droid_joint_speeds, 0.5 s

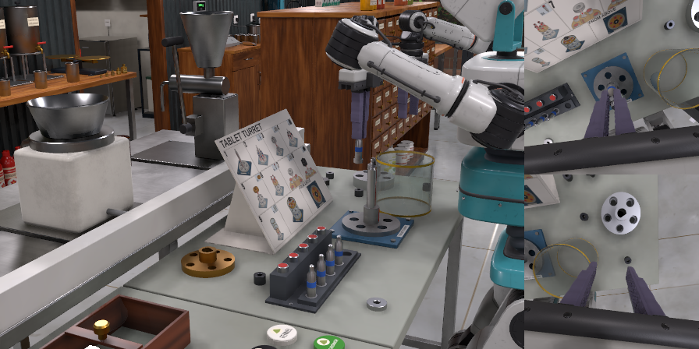R joints 118 72 -94 117 -71 107 -118, 357 -335 249, 0 0 -100, -26 -97 0, 54. L joints 116 9 -94 90 115 -90 64, 402 -19 249, 1 1 -100, -27 -96 -1, 9. Torso joints 341. Base. Camera -76 1468 614, 43 -85 -29, -89 -45 -2

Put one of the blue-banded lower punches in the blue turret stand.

[0.00, 0.00, 0.00, 0.00, 0.00, 0.00, 0.00, 0.58, -0.26, -0.15, -0.20, 0.21, -0.27, 0.35, 0.10, 1.00, 0.001, 0.000, 0.000, 0.000]
